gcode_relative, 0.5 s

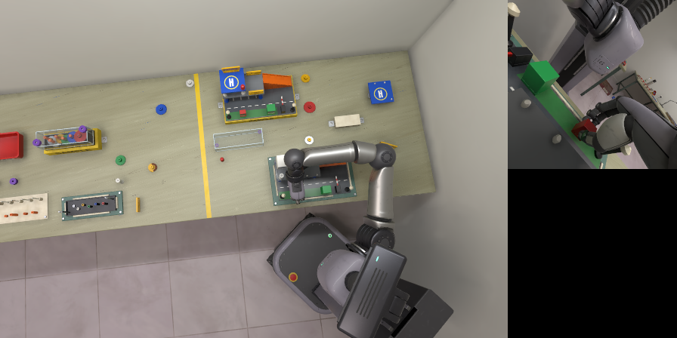R 364 -110 45, -3 0 -100, -78 62 3, 10, tips 13 28 104, 21 51 105, 5 51 105, -8 36 47. Base. Camera 402 84 1319, 11 -12 -99, -73 -68 0

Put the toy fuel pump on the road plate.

G91 G1 X0.7 Y-0.6 Z-7.2 A0.0 B0.0 C0.0 S0.0
M100 (middle) -0.3 -0.5 0.3
